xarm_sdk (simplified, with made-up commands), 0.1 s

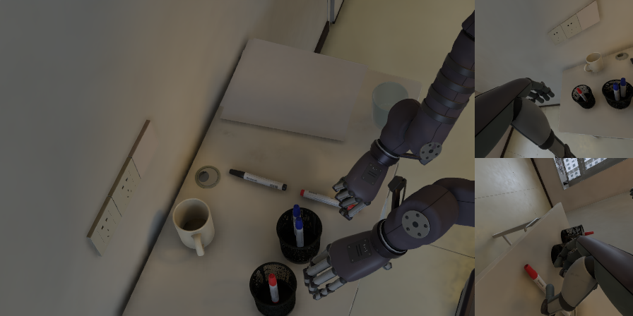R 604 -224 53, 44 -24 -86, 48 88 0, 20, tips 15 16 122, 15 67 123, 7 35 80, -9 33 70, -22 31 62. L 658 45 298, 0 0 -100, -100 0 0, 114, tips 15 24 137, 21 -109 141, 4 -109 141, -13 -110 136, -28 -111 118. Camera 807 546 1616, 1 -51 -86, -99 13 -9
right.set_servo_cartesian([603.9, -224.1, 52.9, -179.9, 30.3, 151.5])
right.set_gripper_position(149)
right.move_thumb(14.7, 16.2, 121.6)
right.move_index(15.2, 67.4, 122.6)
right.move_middle(6.8, 35.0, 79.7)
right.move_ring(-8.8, 32.6, 69.9)
right.move_little(-22.1, 31.4, 62.3)
left.set_servo_cartesian([657.9, 44.7, 297.9, 179.9, 0.1, -90.0])
left.set_gripper_position(850)
left.move_thumb(15.0, 24.4, 137.4)
left.move_index(21.1, -109.2, 140.6)
left.move_middle(4.0, -109.3, 140.5)
left.move_ring(-12.5, -110.0, 135.9)
left.move_little(-28.1, -111.1, 118.1)

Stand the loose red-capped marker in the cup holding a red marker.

right.set_servo_cartesian([603.1, -222.8, 35.0, -180.0, 30.2, 151.5])
right.set_gripper_position(124)
right.move_thumb(14.7, 19.2, 121.6)
right.move_index(15.2, 63.4, 121.6)
right.move_middle(6.8, 35.0, 77.7)
right.move_ring(-8.8, 32.6, 67.9)
right.move_little(-22.2, 32.0, 61.5)
left.set_servo_cartesian([658.0, 44.5, 297.8, 180.0, 0.0, -90.0])
